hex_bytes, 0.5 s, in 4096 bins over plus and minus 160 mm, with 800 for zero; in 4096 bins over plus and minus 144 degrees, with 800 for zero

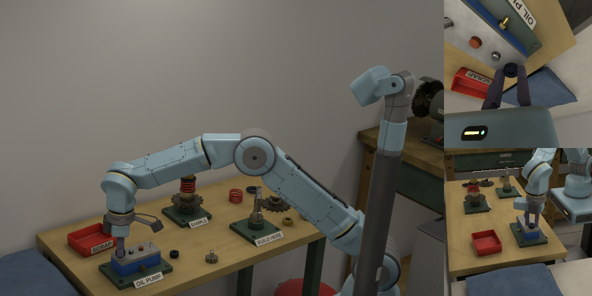R -198 945 1495, -1 100 -1, 8 -1 -100, 23. Base. Camera 1029, 2 40 92, 100 -6 0

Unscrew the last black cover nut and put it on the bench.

8777BD7EF7FC8044B7FEA800800800
